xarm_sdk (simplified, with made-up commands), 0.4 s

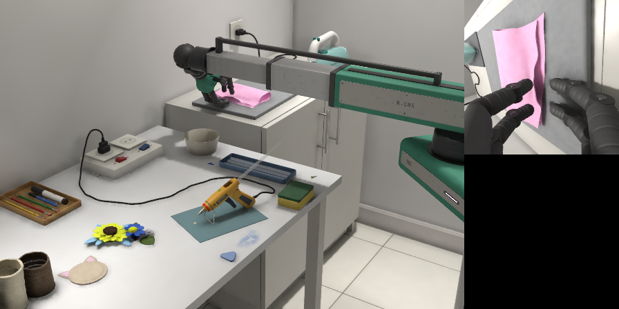R 457 -744 848, -59 -38 -71, 59 39 -71, 20, tips 18 -18 146, 18 18 147, -18 18 147, -18 -18 146. Camera 931 1190 1555, -22 -88 -42, -97 26 -2
arm.set_servo_cartesian([457.4, -743.9, 848.5, -135.1, -0.3, 123.4])
arm.set_gripper_position(136)
arm.move_thumb(18.4, -17.8, 146.4)
arm.move_index(18.4, 18.4, 146.6)
arm.move_middle(-18.4, 18.1, 146.7)
arm.move_ring(-18.4, -18.3, 146.5)

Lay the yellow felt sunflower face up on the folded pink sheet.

arm.set_servo_cartesian([458.5, -743.6, 854.5, -135.2, -0.3, 123.3])
arm.set_gripper_position(138)
arm.move_index(18.4, 19.4, 146.7)
arm.move_middle(-18.4, 18.7, 146.4)
arm.move_ring(-18.4, -18.8, 146.7)
